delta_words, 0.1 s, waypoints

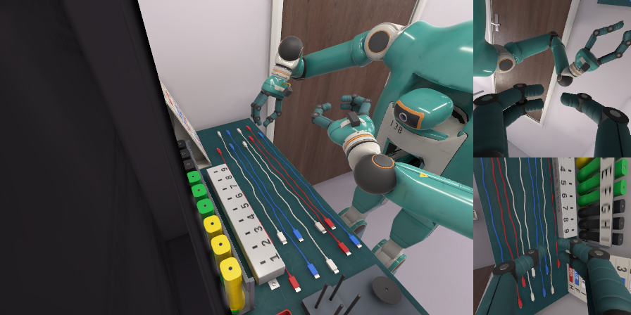R 69 430 692, -37 87 -33, -83 -47 -30, 15, tips 0 -17 145, 12 16 146, -12 16 146. L 230 288 538, -2 -8 100, -98 19 0, 22, tips 0 20 129, 12 -19 131, -12 -19 131. Base. Camera 633, -3 65 76, 100 4 0

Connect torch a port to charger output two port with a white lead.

R near 1 tipaway 0 open 1t500500500i500500501m500500501 L left 54 down 25 near 20 tipaway 19 ccw 15 tipright 34 close 1t500500500i500500500m500500500 B499500500
